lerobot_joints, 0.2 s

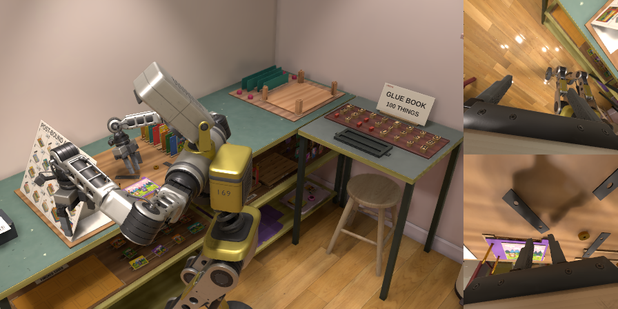R joints 74 45 -79 79 -83 101 -136, 440 -251 54, -37 13 -92, -17 -98 -7, 29. L joints 23 117 6 116 127 -104 26, 271 378 329, 0 0 -100, 0 -100 0, 110. Torso joints 370. Base. Camera -422 1243 1185, 23 -81 -54, -96 -27 -1
{"right_j1.pos": 73.5, "right_j2.pos": 45.3, "right_j3.pos": -78.8, "right_j4.pos": 79.5, "right_j5.pos": -82.6, "right_j6.pos": 100.9, "right_j7.pos": -136.4, "right_grip.pos": 27, "left_j1.pos": 22.7, "left_j2.pos": 117.3, "left_j3.pos": 5.7, "left_j4.pos": 115.8, "left_j5.pos": 126.8, "left_j6.pos": -103.6, "left_j7.pos": 26.1, "left_grip.pos": 100, "t1.pos": 369.7, "forward.pos": 0.0, "left.pos": 0.0, "turn_left.pos": 0.0}

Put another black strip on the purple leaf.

{"right_j1.pos": 74.2, "right_j2.pos": 45.9, "right_j3.pos": -79.3, "right_j4.pos": 83.7, "right_j5.pos": -87.8, "right_j6.pos": 97.8, "right_j7.pos": -140.6, "right_grip.pos": 27, "left_j1.pos": 22.7, "left_j2.pos": 117.3, "left_j3.pos": 5.7, "left_j4.pos": 115.8, "left_j5.pos": 126.8, "left_j6.pos": -103.6, "left_j7.pos": 26.1, "left_grip.pos": 100, "t1.pos": 369.7, "forward.pos": 0.0, "left.pos": 0.0, "turn_left.pos": 0.0}
